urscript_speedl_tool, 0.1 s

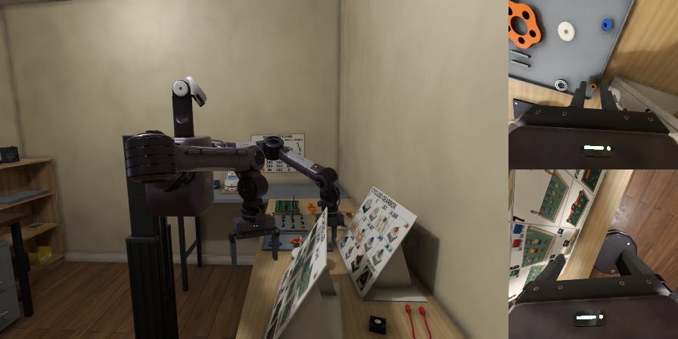R -9 381 810, 0 100 0, -95 0 -30, 110. L 308 513 1242, 0 100 0, 99 0 15, 26. Base. Camera 545, 0 15 99, 100 3 0

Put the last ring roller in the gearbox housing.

speedl(in_tool([0.000, 0.000, 0.000, 0.00, 0.00, 0.00]), a=5) # right
rq_move(0) # right
speedl(in_tool([-0.006, 0.001, 0.019, 0.00, 0.00, 0.00]), a=5) # left
rq_move(255) # left
set_base([0.000, 0.000, 0.00])
